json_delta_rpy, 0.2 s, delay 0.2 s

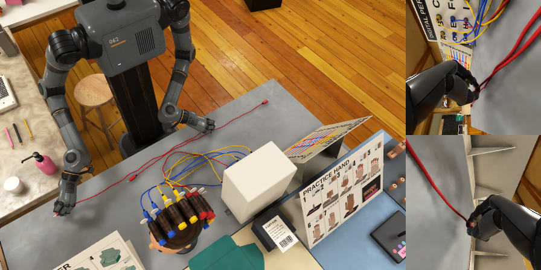R 391 -547 42, 2 -76 -65, 97 -14 20, 1, tips 16 33 123, 24 57 125, 6 44 73, -13 41 66. L 387 182 34, -2 76 -65, -96 -21 -20, 0, tips 15 -35 123, 24 -57 124, 6 -44 73, -13 -40 64. Camera 1031 -274 1196, -45 29 -84, 56 83 -1

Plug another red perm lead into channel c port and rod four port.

{"right": {"position": {"x": 15.1, "y": 40.8, "z": 34.1}, "rotation": {"roll": -0.7, "pitch": 0.9, "yaw": 5.6}, "grip": 0.00, "middle": {"middle_x": 0.0, "middle_y": 0.0, "middle_z": -1.5}, "ring": {"ring_x": 0.0, "ring_y": 0.0, "ring_z": -1.3}}, "left": {"position": {"x": -3.5, "y": -8.4, "z": 28.3}, "rotation": {"roll": 0.0, "pitch": -0.7, "yaw": -7.8}, "middle": {"middle_x": 0.0, "middle_y": -0.1, "middle_z": -1.6}, "ring": {"ring_x": 0.0, "ring_y": 0.0, "ring_z": -1.6}}}
